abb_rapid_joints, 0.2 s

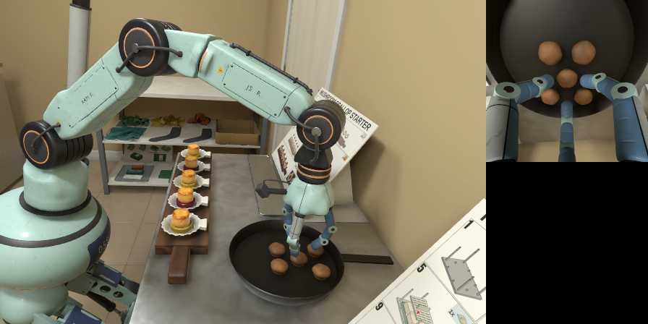R joints 23 34 68 5 69 -82, 542 -229 58, 0 0 -100, 54 84 0, 42, tips 0 -29 147, 25 15 147, -25 14 147. Torso joints 172. Base. Camera 385 -740 466, 5 91 -42, 100 -2 7
MoveAbsJ [23.0,33.8,67.5,4.7,68.5,-81.9], vmax, fine, tool0;
g_MoveTo 41.6;
Set_thumb [0.0,-28.8,146.8];
Set_index [25.3,14.6,147.0];
Set_middle [-24.6,14.1,146.6];
Set_torso [171.8];
Set_base [0.0,0.0,0.0];

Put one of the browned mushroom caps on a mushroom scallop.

MoveAbsJ [22.9,34.7,68.7,4.7,66.4,-81.9], vmax, fine, tool0;
g_MoveTo 42.1;
Set_thumb [0.0,-29.6,146.9];
Set_index [25.7,15.1,146.7];
Set_middle [-24.9,14.2,146.7];
Set_base [-0.2,0.2,0.0];
